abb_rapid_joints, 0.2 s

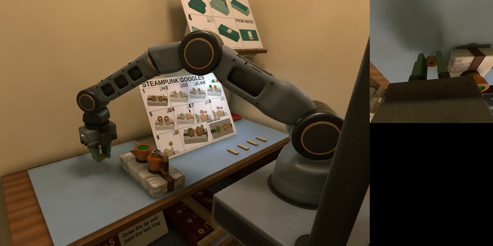R joints -36 53 68 -4 58 -151, 541 332 919, 5 -3 -100, 15 -99 3, 23. Torso joints 528. Base. Camera -129 553 1291, 71 -60 -36, -64 -77 3
MoveAbsJ [-35.6,53.5,67.5,-3.5,57.5,-151.3], vmax, fine, tool0;
g_MoveTo 23.2;
Set_torso [528.0];
Set_base [0.0,0.0,0.0];

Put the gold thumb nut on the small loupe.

MoveAbsJ [-38.2,41.5,82.7,-8.3,53.6,-150.1], vmax, fine, tool0;
g_MoveTo 12.3;
Set_base [0.1,0.0,0.0];
